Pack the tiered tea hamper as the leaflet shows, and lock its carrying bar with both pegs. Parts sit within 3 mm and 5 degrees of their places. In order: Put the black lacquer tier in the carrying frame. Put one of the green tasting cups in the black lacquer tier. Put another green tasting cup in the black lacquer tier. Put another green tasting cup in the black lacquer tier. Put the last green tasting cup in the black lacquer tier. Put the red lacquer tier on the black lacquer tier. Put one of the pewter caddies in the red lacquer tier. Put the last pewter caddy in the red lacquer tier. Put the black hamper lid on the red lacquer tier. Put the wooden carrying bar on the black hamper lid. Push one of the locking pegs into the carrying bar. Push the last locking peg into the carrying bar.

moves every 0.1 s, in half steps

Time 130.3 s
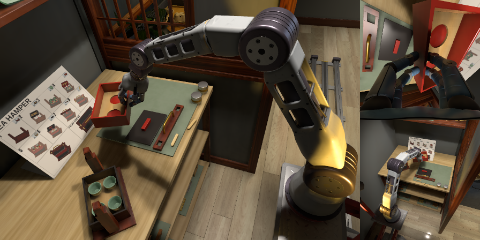C547 R433655425455588516411457486002t518492646i518510646m482510646r482492645e540572373

R488468394500484500500
R488472394500484500500
R488476394502484502500
R490480392502484502500
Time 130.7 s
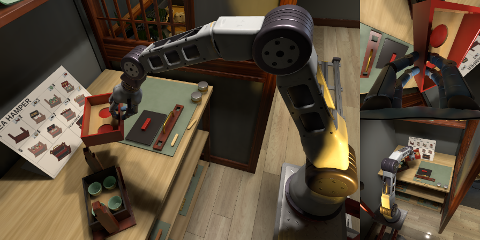C547 R430650402453588512413457474002t518492646i518510646m482510646r482492646e544567363

R488486390500484500500
R488492390500484500500
R488496390500484502500
R488498392500484502500
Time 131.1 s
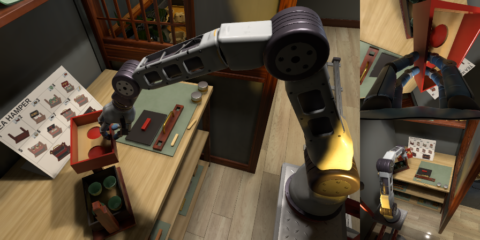C547 R428649378452588507417458464001t518492646i518510646m482510646r482492646e546565355

R488502394500484502500
R488504402500486502500
R490516430500490500500
R491526460
